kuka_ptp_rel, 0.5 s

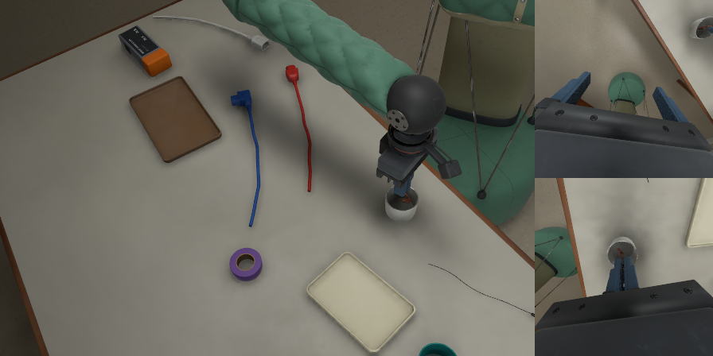R joints 99 32 -100 103 -84 83 -5, 761 -48 76, 0 0 -100, 96 -26 0, 4. L joints 108 52 -87 122 108 -98 72, 614 186 260, 0 0 -100, 0 -100 0, 110. Torso joints 528. Camera 1341 56 885, -50 -33 -80, -42 90 -11

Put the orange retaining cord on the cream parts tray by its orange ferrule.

R: PTP_REL {A1 5.83, A2 -0.88, A3 3.77, A4 -3.98, A5 6.49, A6 6.00, A7 1.52}
R: GRIP(0.0)
L: PTP_REL {A1 -0.02, A2 -0.04, A3 -0.01, A4 -0.09, A5 0.00, A6 -0.01, A7 -0.05}
